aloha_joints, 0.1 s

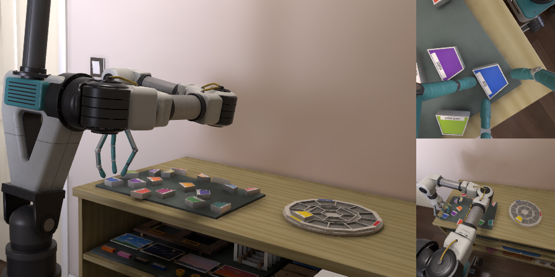R joints 92 10 -82 101 -93 98 156, 407 113 49, 0 0 -100, -42 91 0, 48, tips 0 -22 200, 41 24 200, -19 11 200. Torso joints 257. Base. Camera -776 -1072 494, 80 56 -19, 58 -81 4
[1.608, 0.179, -1.437, 1.766, -1.630, 1.702, 2.716, 0.28, 0.000, -0.022, 0.200, 0.041, 0.024, 0.200, -0.019, 0.011, 0.200, 0.257, 0.000, 0.000, 0.000]

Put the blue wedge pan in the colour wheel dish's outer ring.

[1.608, 0.180, -1.440, 1.766, -1.634, 1.702, 2.719, 0.28, 0.000, -0.022, 0.200, 0.041, 0.023, 0.200, -0.019, 0.011, 0.199, 0.257, 0.000, 0.000, 0.000]
